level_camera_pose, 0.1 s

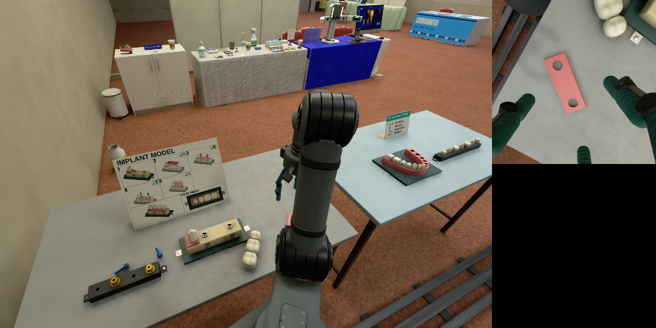R 168 607 549, 0 100 -1, -99 0 -15, 90. Base. Camera 814, 0 64 77, 100 0 0
R542652387500600499401500485090 B500500500

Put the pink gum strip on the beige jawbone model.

R545664387500600500400500497090
